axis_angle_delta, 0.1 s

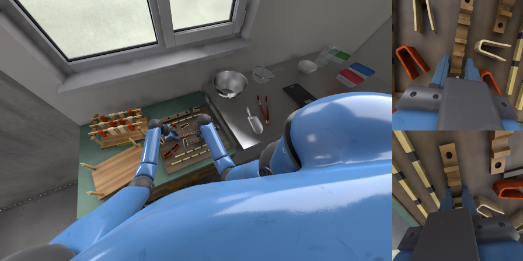R 446 -219 22, 0 0 -100, 100 -8 0, 20. L 525 -64 26, -3 -43 -90, -100 5 0, 34. Base. Camera 92 -26 827, 47 -19 -86, -38 -92 0

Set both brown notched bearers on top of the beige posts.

right position: 0.0 0.0 0.0; rotation: -0.12 -0.99 -0.03 0.1; gripper: 0.0
left position: 0.1 0.0 0.0; rotation: 0.44 -0.65 0.62 0.1; gripper: 0.0
base: 0.0 0.0 0.0
